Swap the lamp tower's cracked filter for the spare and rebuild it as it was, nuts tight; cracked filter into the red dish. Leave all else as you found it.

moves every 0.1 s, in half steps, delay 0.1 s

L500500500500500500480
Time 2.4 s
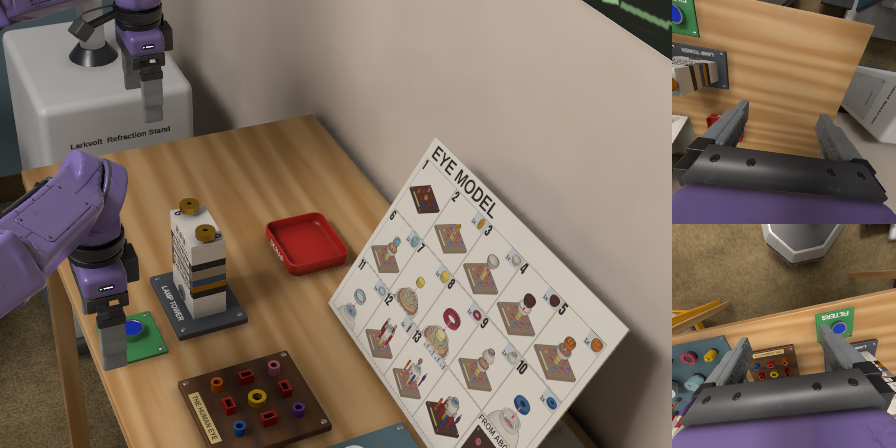C537 R444717474500600500460500592094e426642394 L441697581500600500460500592094e368677601

R502490509500508500500 L500506497497510497500
R507478523500522500500 L503516495493528495500
R516456548500542500500 L505532488486554491500
R524434575500562500460 L508548482478582485500
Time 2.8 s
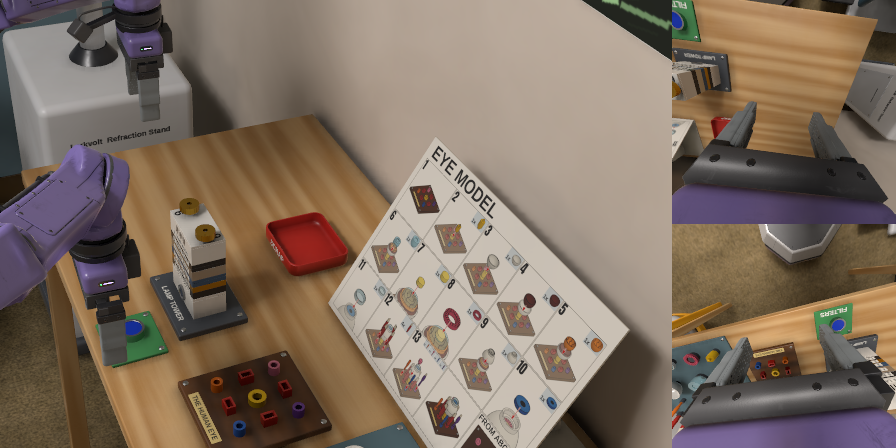C537 R445714477500600500469500595094e425639398 L442699580502600497471503596074e367679602

R531424601500580500460e483434611 L511562477475606474500
R537424620500594500486e481438632 L513572472472620466500
R540440633500600500500e484452648 L513574470474628456500
R543458641500602500500e485468661 L513572467477630450500
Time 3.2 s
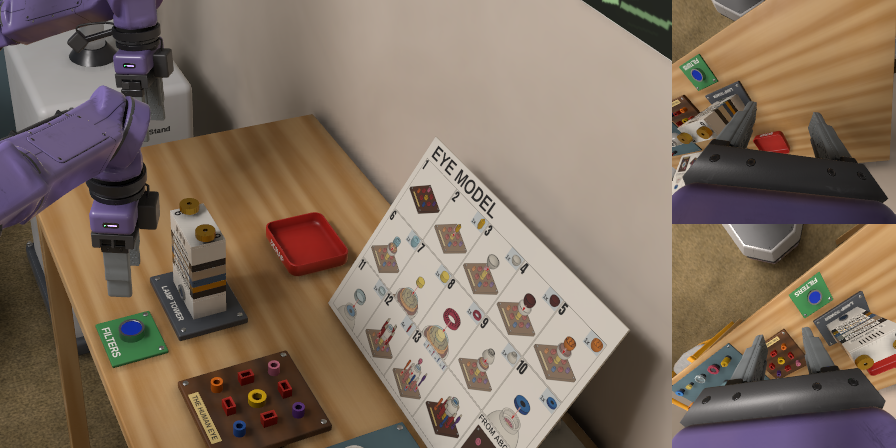C537 R450702494500600499515501599050e422629417 L444709576510597479532516593074e363690604

R545476647501602499500e489488665 L515564468481628442500
R548490650501600499500e491510668 L513554467483626435500e461550510
R548498647501596499500e492530662 L515546468487622428500e460542512
R545502642501592499500e494548655 L515536465489618421500e460528512
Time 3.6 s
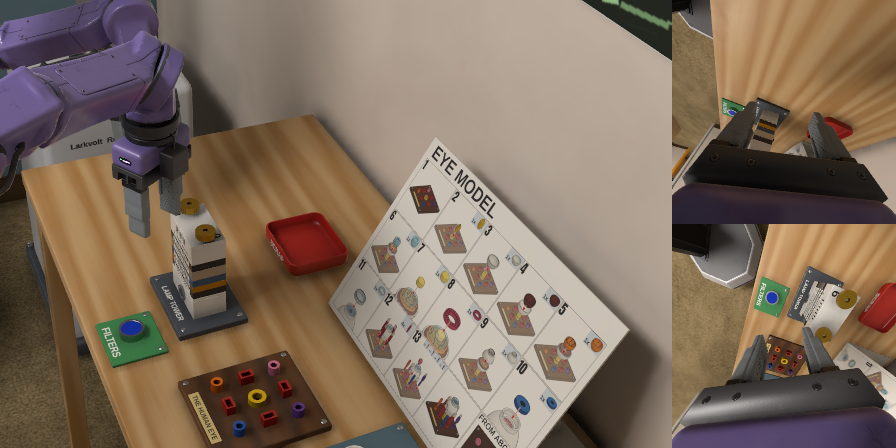C537 R457699517499600499564501577050e421629443 L446719571520589459588502548074e358699606

R538502621501578499500e496554632 L515532465494614415500e463528509
R528500595501562499500e498552600 L515526465496610408500e464524508
R519500561501540499500 L515520465499606402500e467524505
R509500532501522499500 L513516467500600398500e473526503
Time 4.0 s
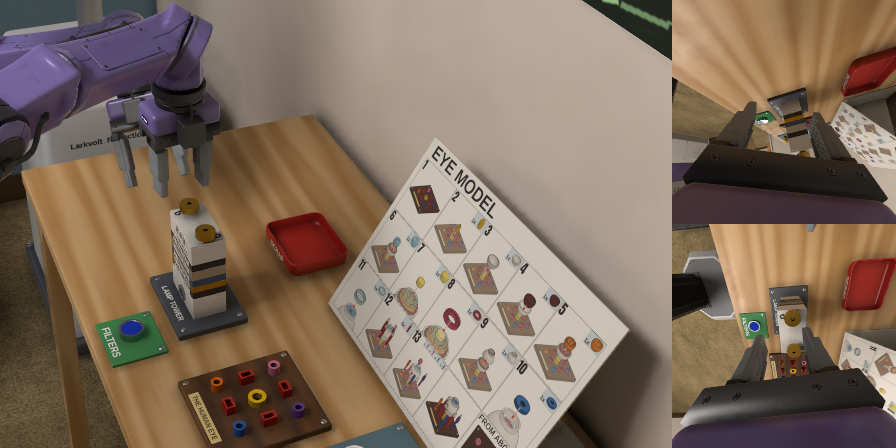C537 R462699534499600499588501548050e420637462 L448723566529576441590458490074e352703607

L515512465504594393500e476520503
R503500503 L515512468507588387500
L515510468508580383500e480526499
L515508468510574379500e485530495
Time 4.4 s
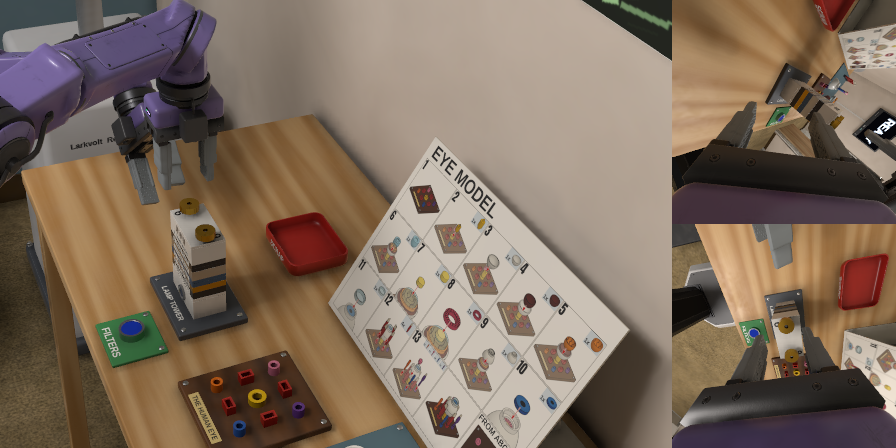C537 R463699535499600500590501544050e420638463 L451725560535558427537419454074e349707607

L515504468513568373500e486528494
L515502468515562369500e491534490
L513500470515554366500e494532490
L513500470517546365500e497536487
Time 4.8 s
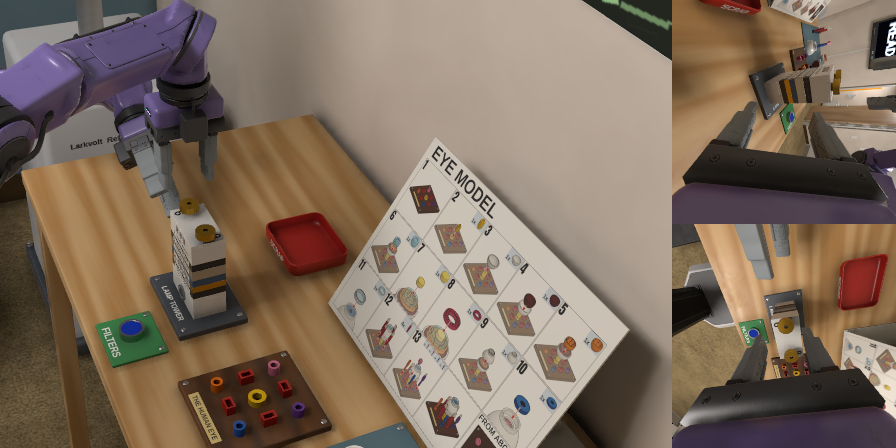C537 R463699535500600500590500544050e420638463 L453726555541537416462424448074e347712606

L513500472517536365500e498536486
L511498474518528369500e502534485
L510498478515520385500e504534483
L508498482513512409500
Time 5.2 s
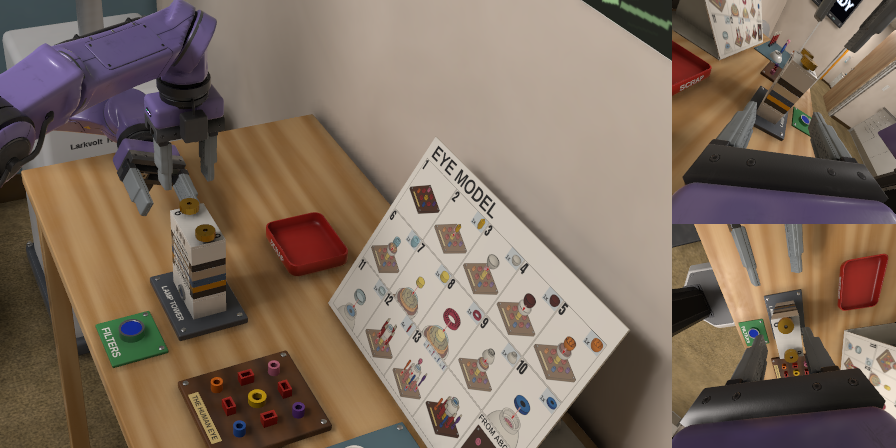C537 R463699535500600500590500544050e420638463 L455726551543515411415474454074e347717604

L505498488508508440500
L502498493505504466500
hold
hold
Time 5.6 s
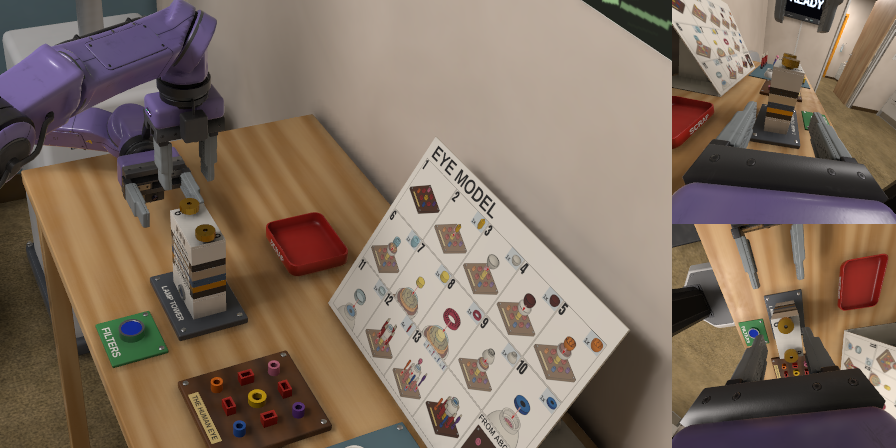C537 R463699535500600500590500544050e420638463 L456726550544507410410499456074e348720602

hold
hold
R501518501500504500490 L511504479
R503536500500508500489 L522508459
R503554500500510500500 L537516430
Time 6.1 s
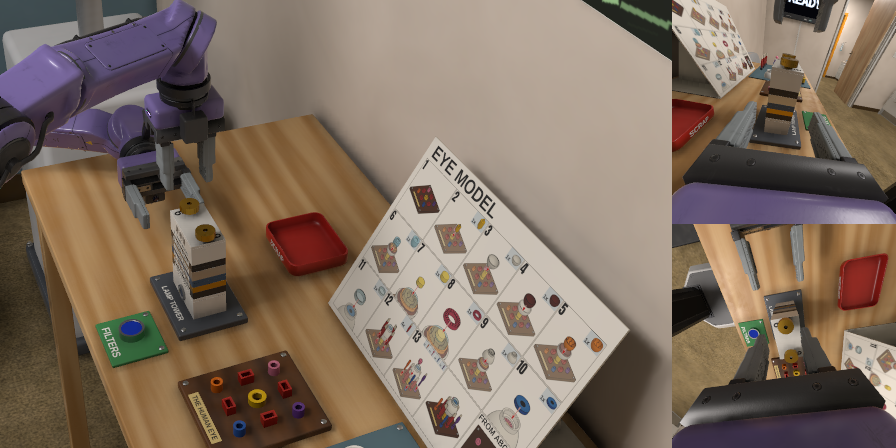C537 R463701536500600500590500543039e420639464 L457726548543507410410500457074e349721601

R503562500500510500500 L546522414
R503558500500508500500 L542522415500502500500
R501550499500506500500 L534516430
R500532500 L521510457
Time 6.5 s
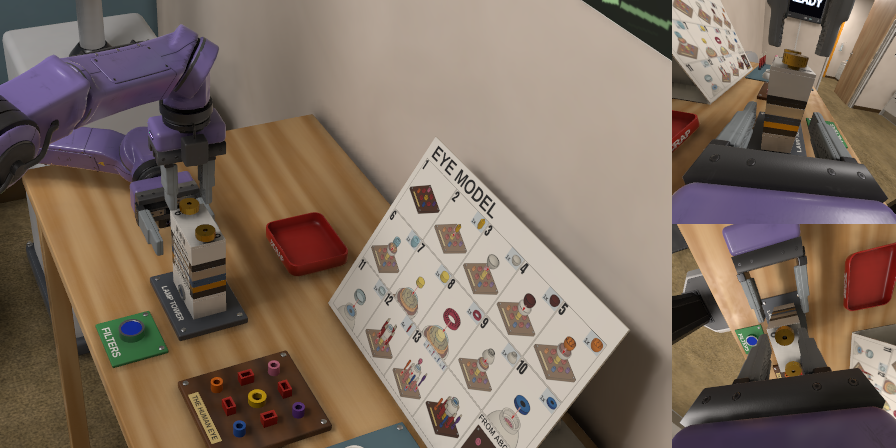C537 R463710536499600500592501538039e421640465 L463729535542507410409500457074e357724596

R497516500500502500475
L505502493
R500500500
hold
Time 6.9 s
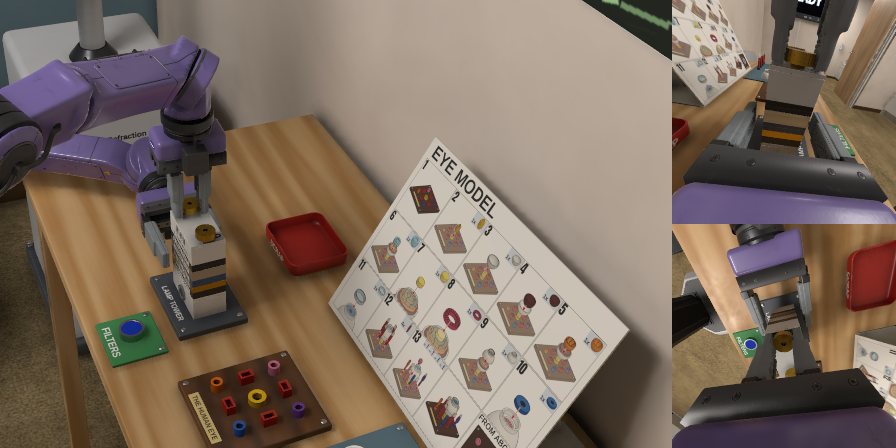C537 R463712536500600500593500537026e421640465 L465730532542507410410500457074e359725595

R499500499500492500500
R497500500500450500500
R497500500500402500500e528510480
R497500500500362500500
R497500500500344500500
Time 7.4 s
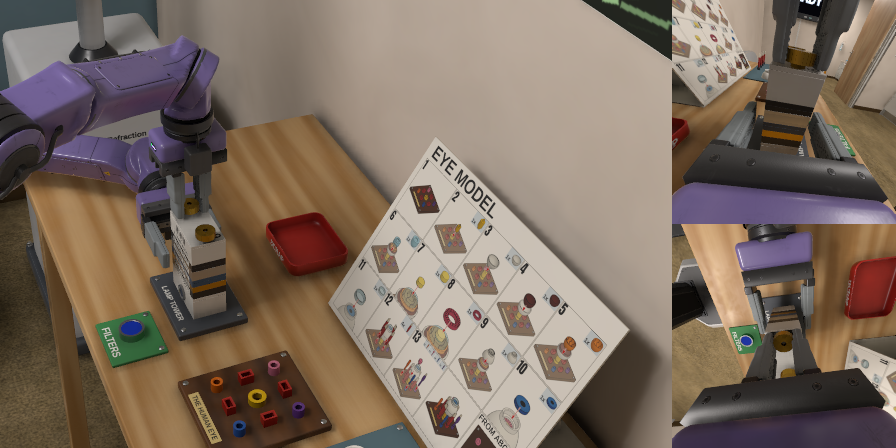C537 R463712536500600500578500562026e424642463 L465730532543507410410500457074e359724595

R497500500500336500500e543526473
R496500498501334501500
R496500498501334501500
R496500498500342503510e538536477
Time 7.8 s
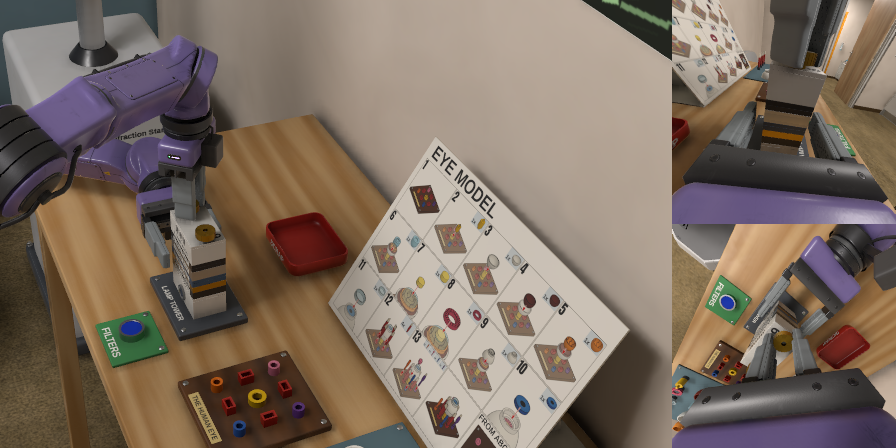C537 R464712536501600500503500600026e430645459 L465730532543507410410500457074e359724595

R497500497500384503503
R500498497500432500500
hold
R503500500
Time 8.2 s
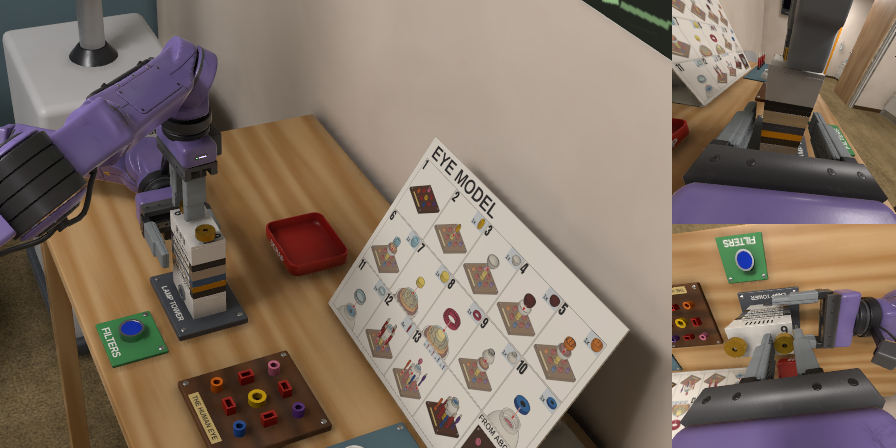C537 R463712536500600500445500584029e434649457 L465730532543507410410500457074e359725595

R514500506
R519500507
R492500488
R458500465
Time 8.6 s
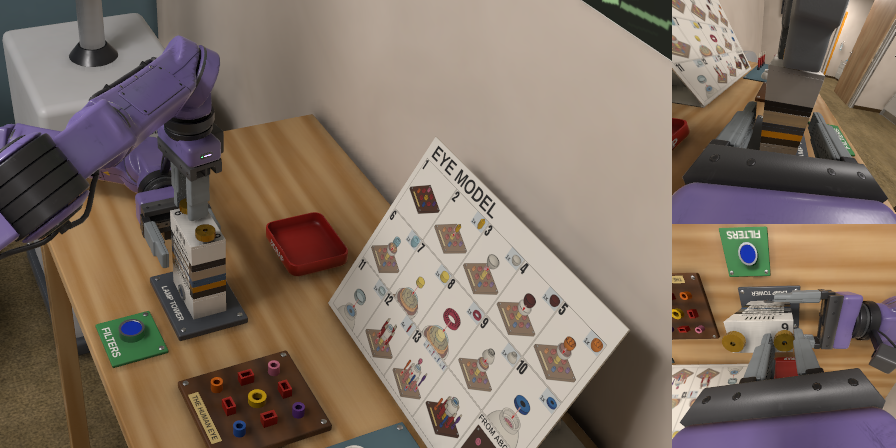C537 R465712536500600500443500582029e434650458 L465730532543507410410500457074e359725595

R447500464500500500500
R463498485
R517498525e501524531
R566500556e501562574
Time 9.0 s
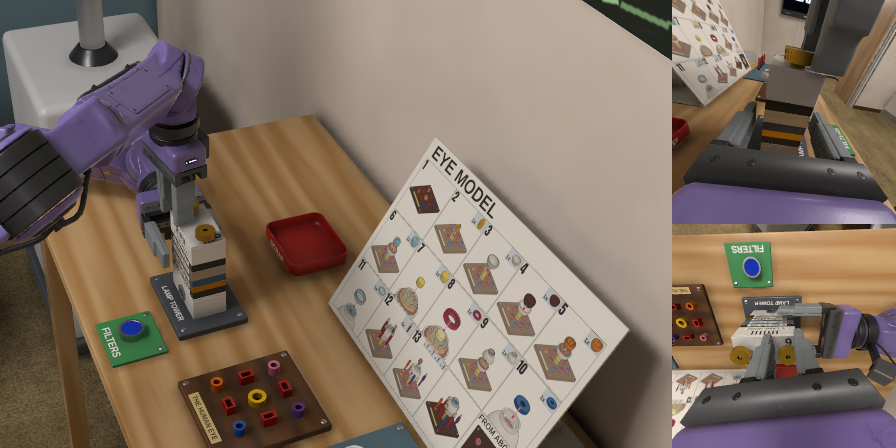C537 R458712532500600500443500582029e433646454 L465730532543507410410500457074e359725595

R575502548
R548502518
R486502475
R434498444
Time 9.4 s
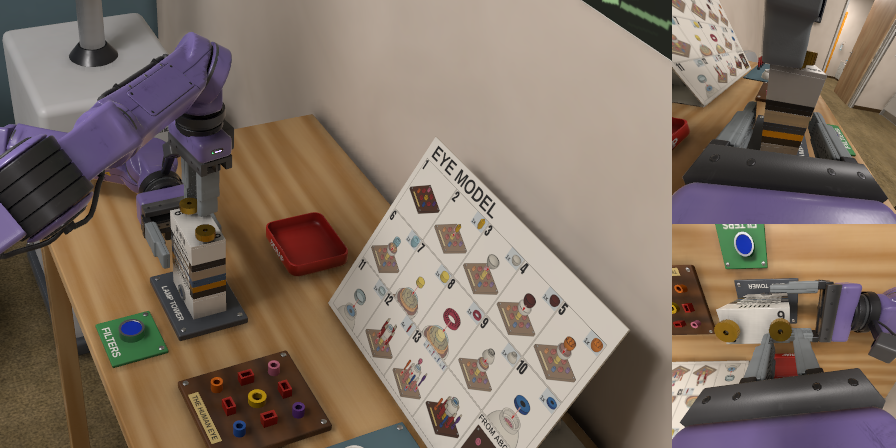C537 R468713539499600499443500582029e434652461 L465730533542507410410500457074e359725595

R422496451
R449496476
R513498521e500520527
R566500554e503560572
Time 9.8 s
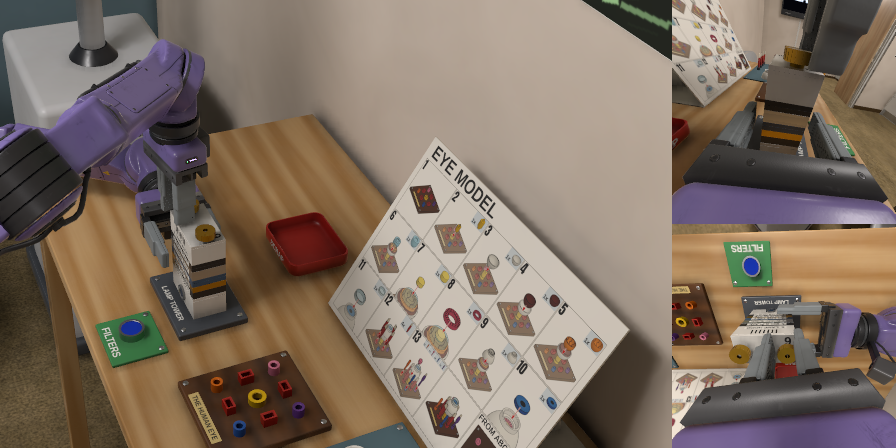C537 R458712533501600500443500582029e433646454 L465730532543507410410500457074e359725595

R575502548
R548502518
R485502474
R434498444 L497498497
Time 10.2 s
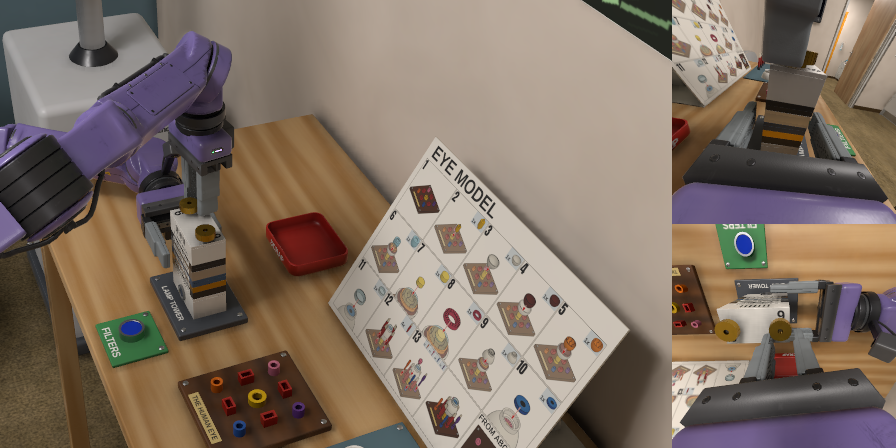C537 R468713539499600499443500582029e434652461 L465730533543507410410500457074e359724595

R422496451
R450496477
R513498521e500520527
R566502554e501562574
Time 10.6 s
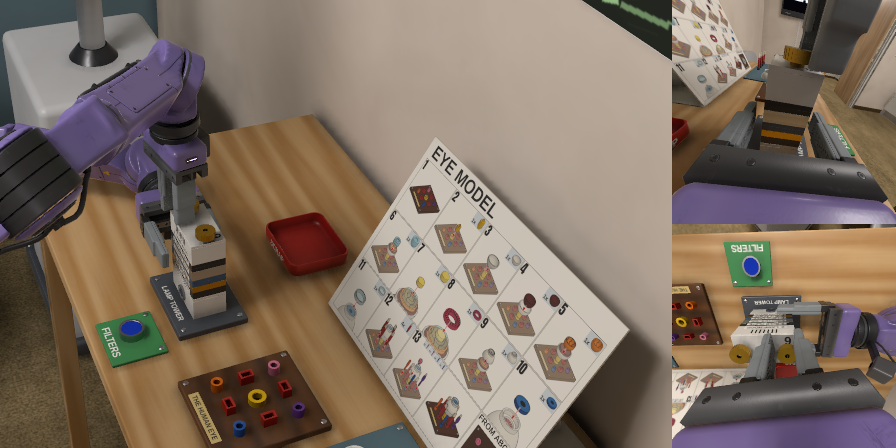C537 R459712533501600500443500582029e433646454 L465730532543507410410500457074e359724595

R574504547
R548502518
R485500474
R434496444
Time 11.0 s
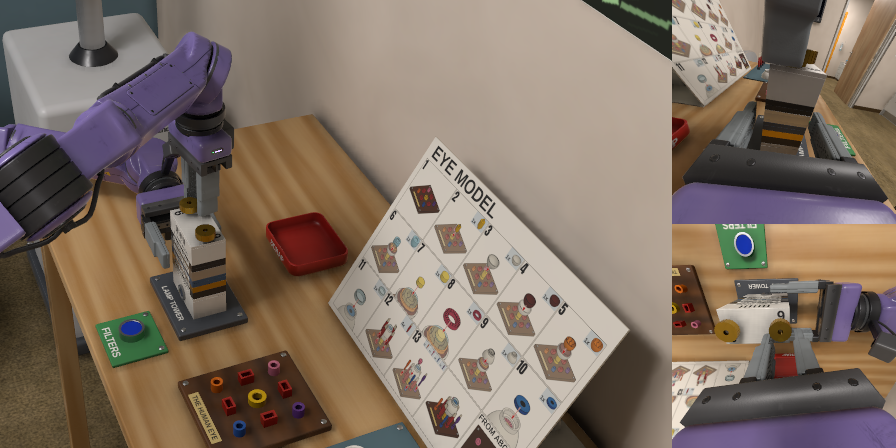C537 R468713539499600499443500582029e434652461 L465730533543507410410500457074e359725595

R422496451e498444432
R450498477
R512498519
R563500553
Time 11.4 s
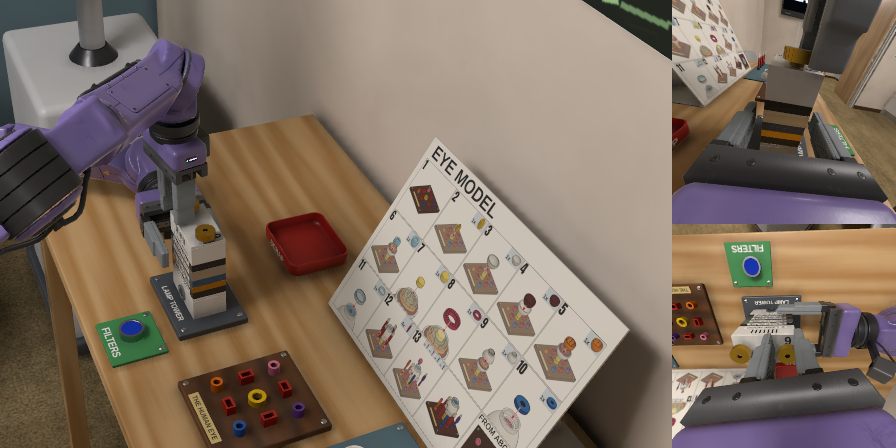C537 R458712533500600500443500582029e433646454 L465730532543507410410500457074e359724595

R575502548
R551502521
R491500478
R439498447e504448427
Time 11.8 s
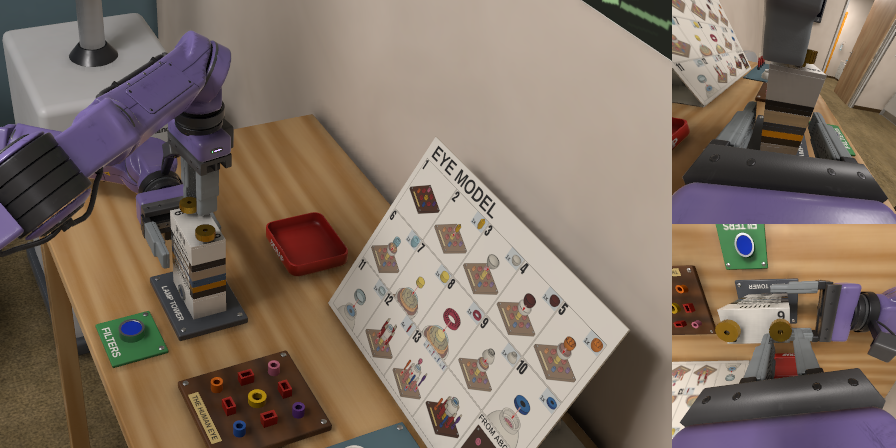C537 R468712539500600499443500582029e433652462 L465730532543507410410500457074e359724595

R444496458
R481498488
R511498509
hold
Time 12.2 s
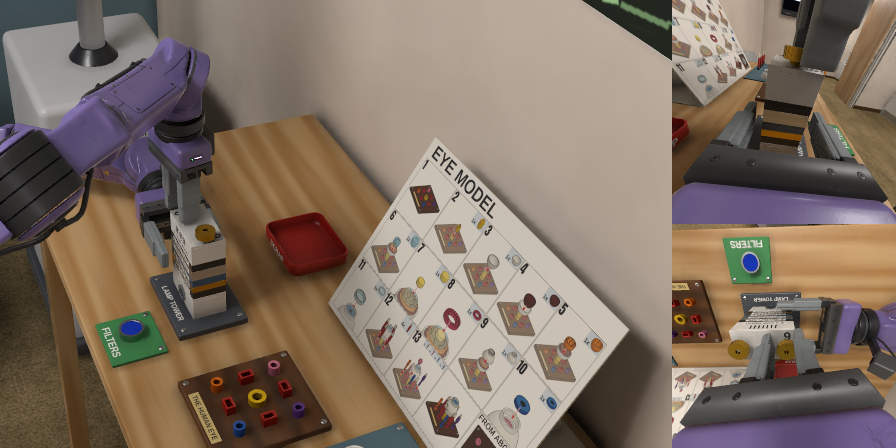C537 R461712534500600500443500582029e434648456 L465730532543507410410500457074e358725595

hold
hold
hold
hold
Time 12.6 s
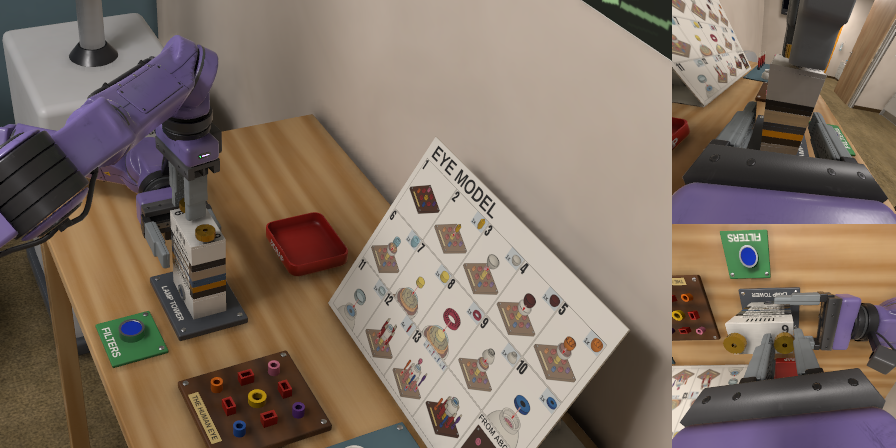C537 R463712535500600500443500582029e433648457 L465730532542507410410500457074e359725595

R515500508
R521500508
R495500488
R458500465
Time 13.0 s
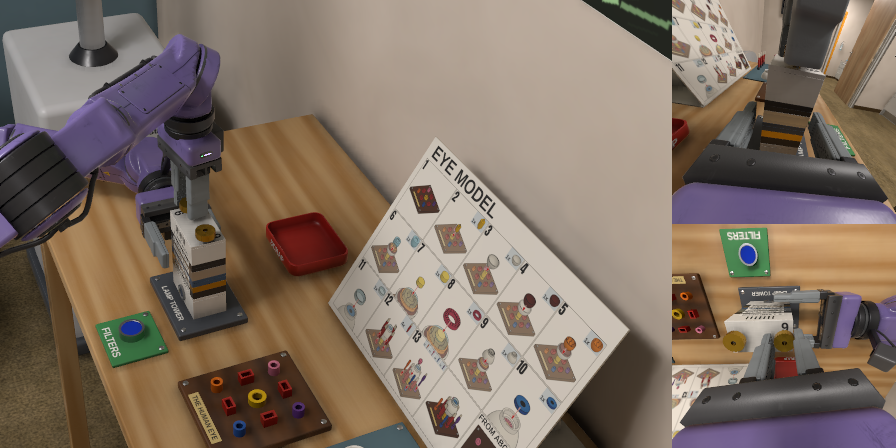C537 R465712536500600500443500582029e434649459 L465730532543507410410500457074e359725595

R447498464e497464452
R461498484
R516498524
R565500555
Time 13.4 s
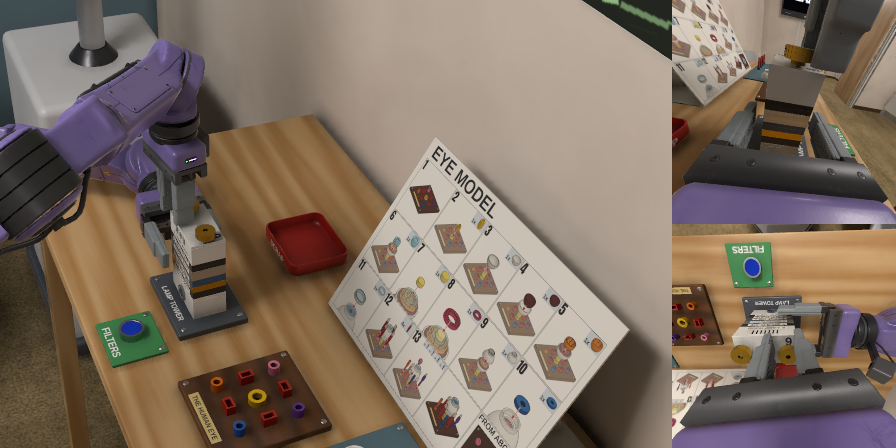C537 R458712532500600500443500582029e433646454 L465730532542507410410500457074e359725595

R575502548
R551502521
R491500478e507486472
R438498445e506446425
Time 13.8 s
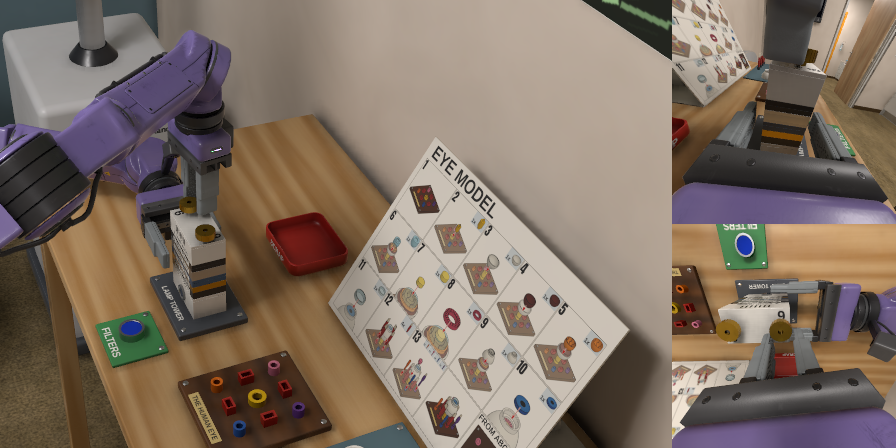C537 R468712539499600499443500582029e433652462 L465730533543507410410500457074e359725595

R424496450e500444428
R444496473
R503498516
R559500552
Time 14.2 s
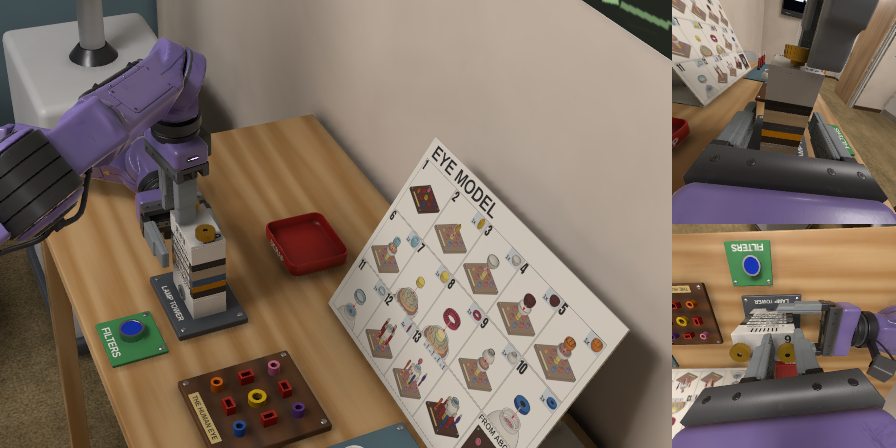C537 R459712532501600500443500582029e433646454 L465730532543507410410500457074e359725595

R575502551
R557502525
R498502483
R441498445e506448425
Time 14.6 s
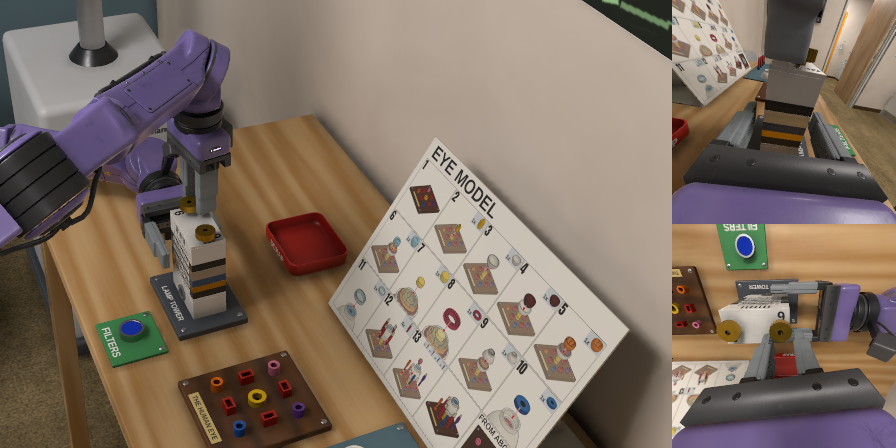C537 R468712539500600499443500582029e433652462 L465730533543507410410500457074e359725595

R422496449
R440496468
R499498511
R555500550
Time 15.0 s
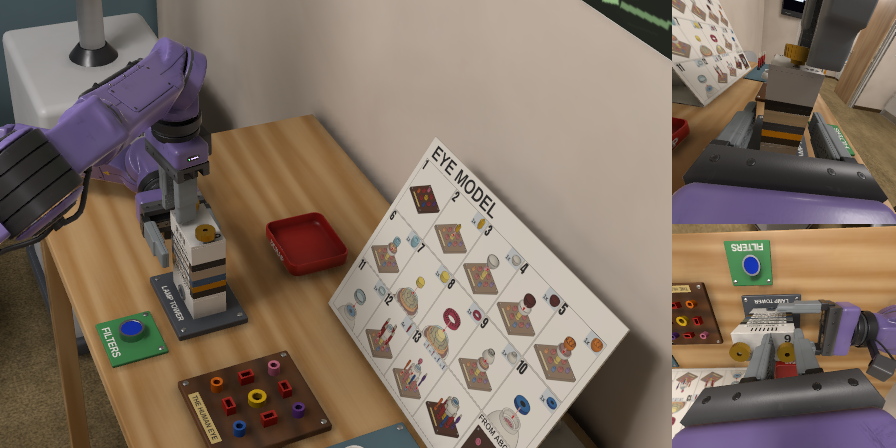C537 R459711532501600500443500582029e433645454 L465730532543507410410500457074e359725595

R575502551
R559502528
R504500486e507496483
R446498449e507452430
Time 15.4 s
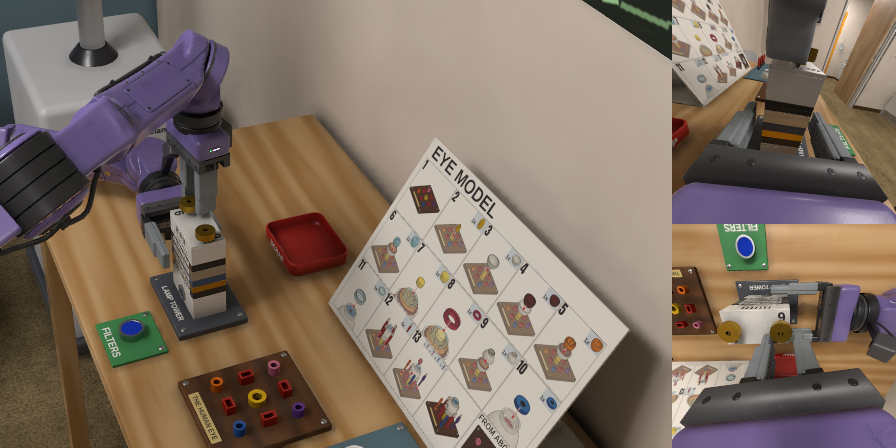C537 R468712539499600499443500582029e433652462 L465730532543507410410500457074e359725595

R440496454
R474496483
R507498507
R518500514
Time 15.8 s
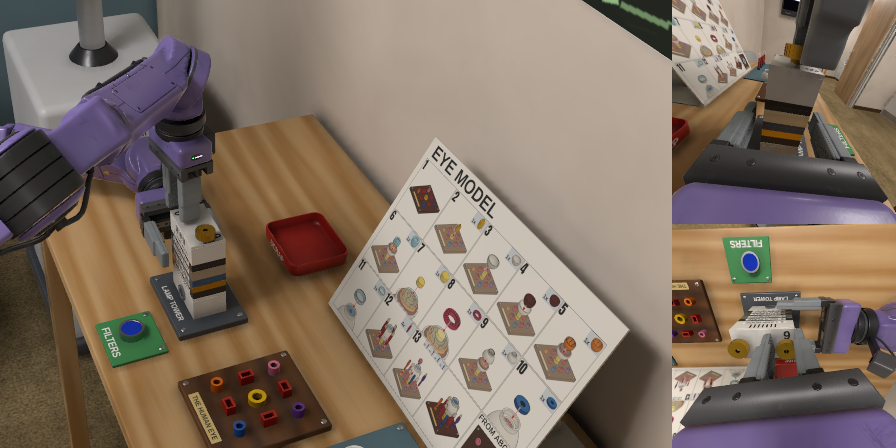C537 R461711534500600500443500582029e434647456 L465730532543507410410500457074e358724595

hold
R504500502500500500485
hold
hold
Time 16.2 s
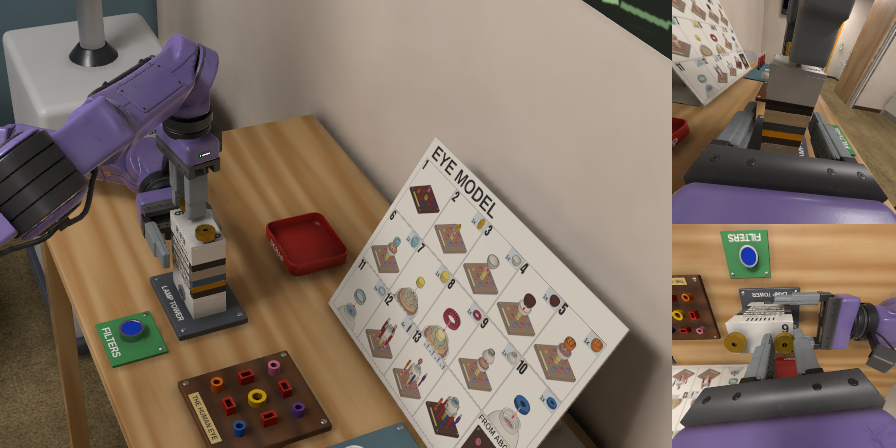C537 R463712536500600500443500582026e433648457 L465730532543507410410500457074e359724595

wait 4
R501496499
R501492499
R501490499500498500500
R501490499500494500500
R501490499500484500500
R501490499500472500500
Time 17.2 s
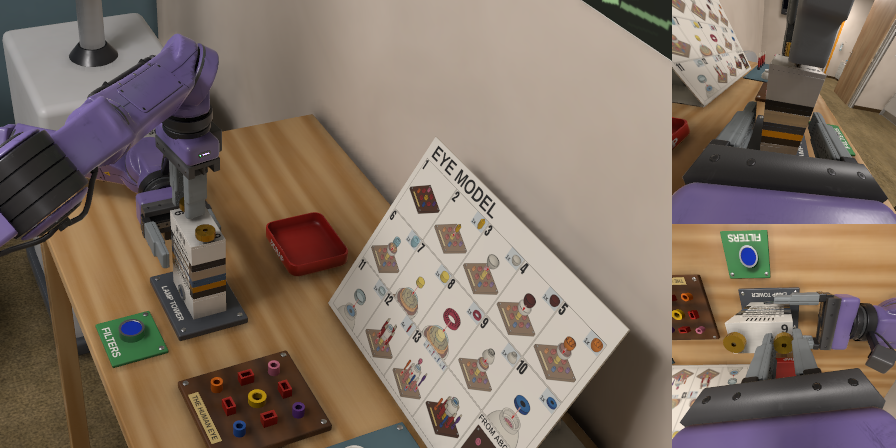C537 R463712536499600500442500581026e434649458 L465730532543507410410500457074e359724595

R501490499501438499500
R501490499501400499500e520524490
R501490499501366499500e526534487
R501490499501350499500e529540488
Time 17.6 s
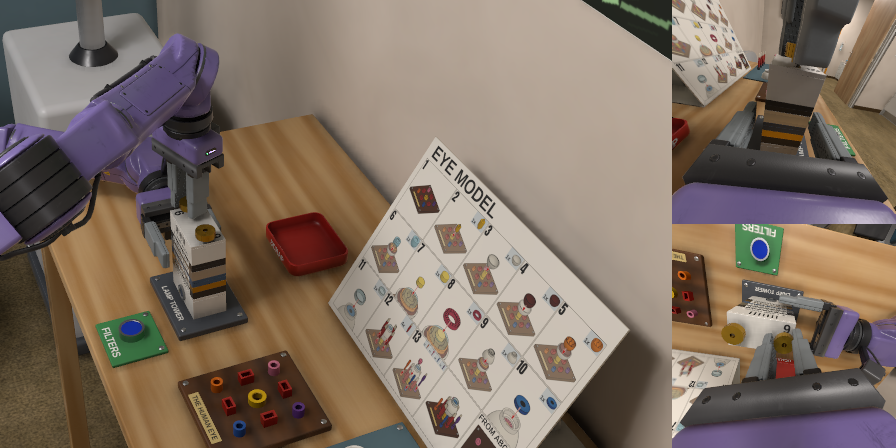C537 R463712536500600500417500556026e436652456 L465730532543507410410500457074e359725595

R501490499501376499500
R500490500501422499500
hold
hold
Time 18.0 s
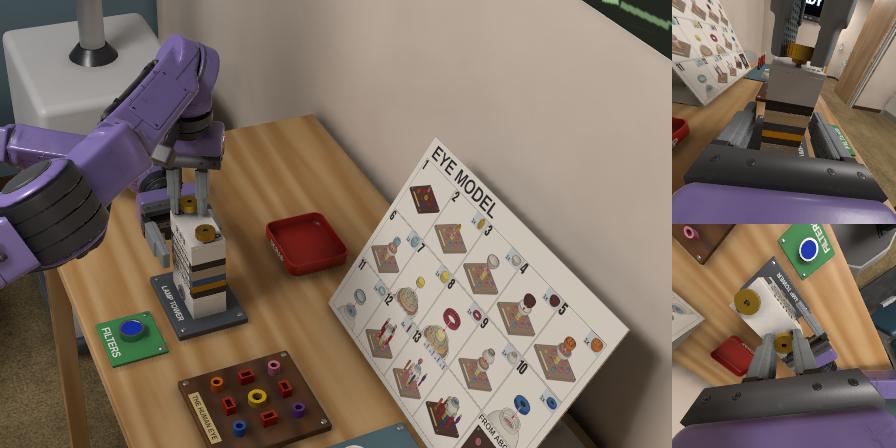C537 R463712536500600499400500497026e439656455 L465730532543507410410500457074e359725595

hold
hold
R499492499500452500500
R499492499500406500500
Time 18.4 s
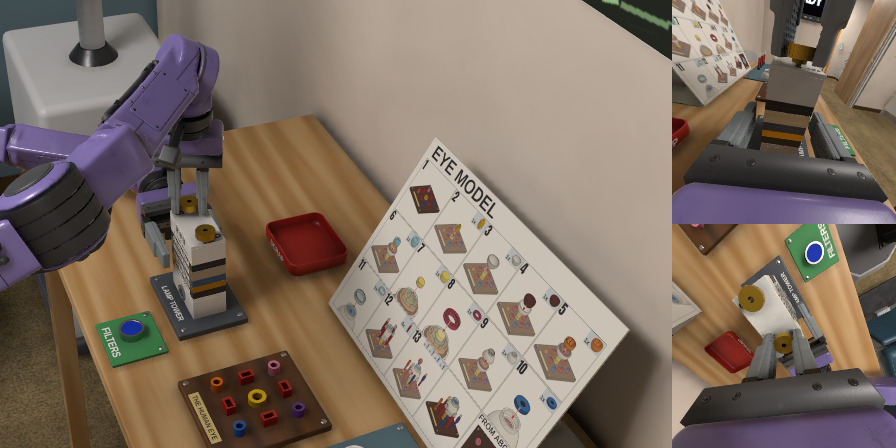C537 R463712536500600500400500494026e439656455 L465730532543507410410500457074e359725595

R499492499500366500500e517534493
R499492499501352501500e520542496
R499492499501346501500e520546498
R499492499501344501500e517544501
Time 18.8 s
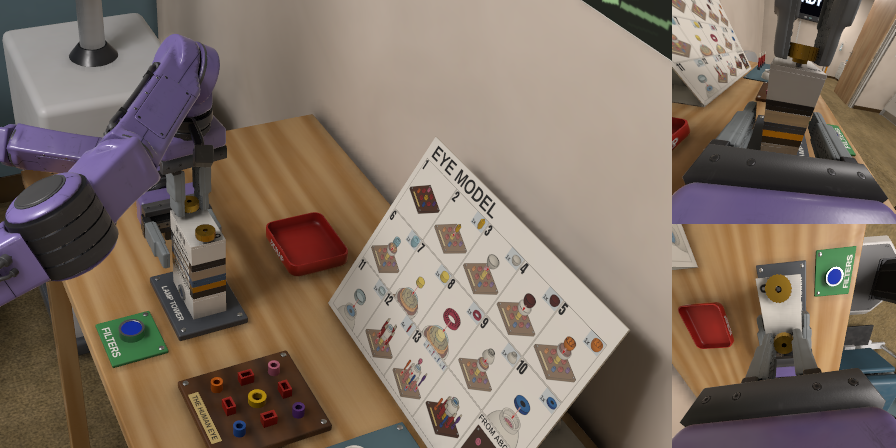C537 R463712536500600499427500432026e442662455 L465730532543507410410500457074e359725595

R499492499501344501500e514544501
R499492499500344500500e511542503
R496498498500344500500e510544502
R499502499500344500500
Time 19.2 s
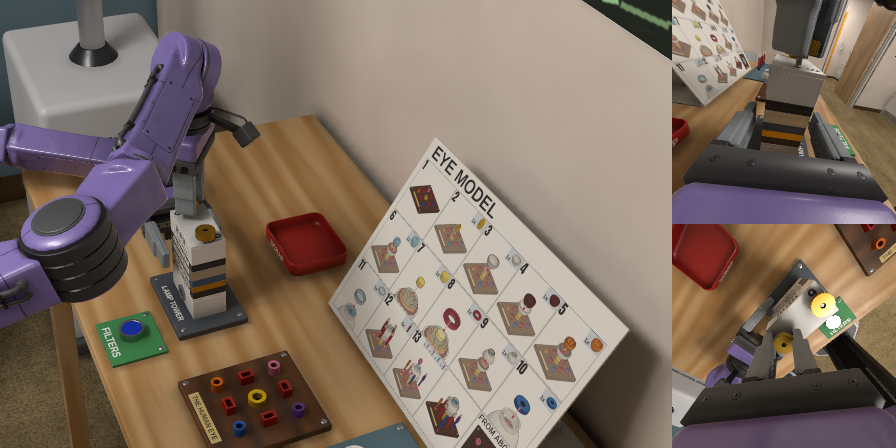C537 R463710536500600500502500400026e444669455 L465730532543507410410500457074e359724595

R499502499500344500500e508548509
R499500499500344500500
R499500499500344500500
R499500499500344500500e501548510
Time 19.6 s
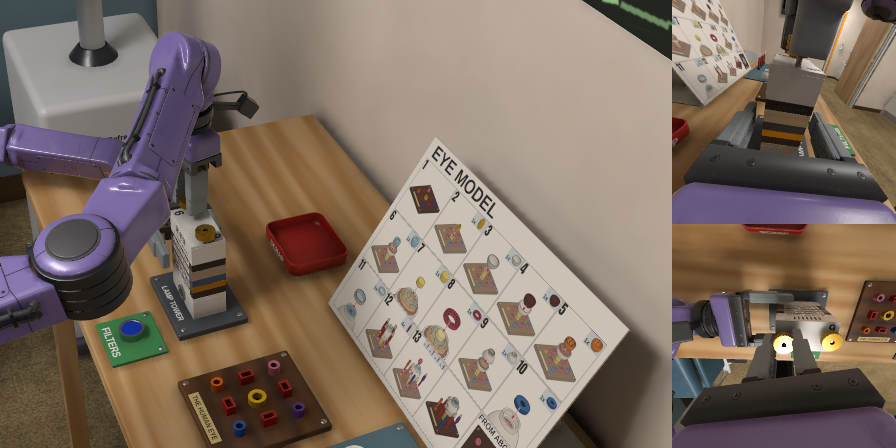C537 R463711536500600500577500436026e445676456 L465730532543507410410500457074e359725595

R497500497500344500500
R499500499500350500500e498546515
R500500497500390500500
hold
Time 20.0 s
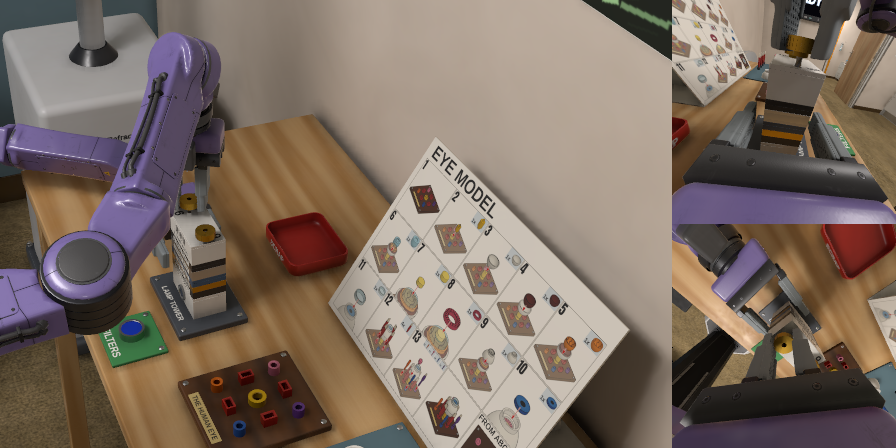C537 R463711536500600500599500514026e445683458 L465730533543507410410500457074e359724595

R500500497500474500500
hold
hold
hold
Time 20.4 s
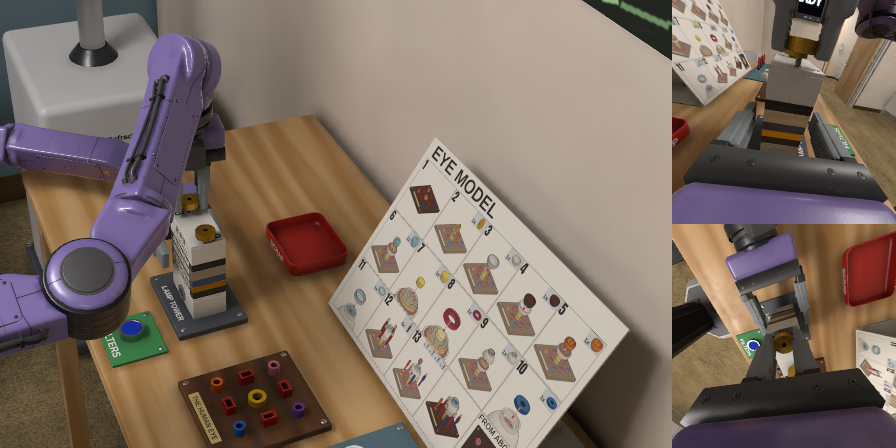C537 R463711536500600500595500532026e445684459 L465730532543507410410500457074e359724595

R500482494500512500500
R505468488500528500500
R519464470499562499500e507460475
R530474452500592500500e514460453
